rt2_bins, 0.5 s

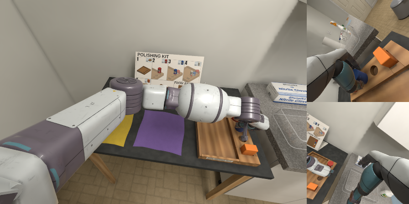R 551 -510 392, 0 0 -100, 100 0 0, 119, tips 21 -14 152, 30 130 154, 6 130 155. L 629 -337 85, 43 7 -90, -17 99 -1, 35, tips 21 -28 153, 30 -84 154, 6 -84 154. Base. Head 14 47. Camera 135 19 685, 66 16 -73, 24 -97 0

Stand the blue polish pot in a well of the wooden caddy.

0 128 128 128 128 128 128 0 128 128 128 128 128 128 128 128 128 135 128 117 125 156 128 211 128 128 128 128 128 128 128 128 128 128 128 128 128 128
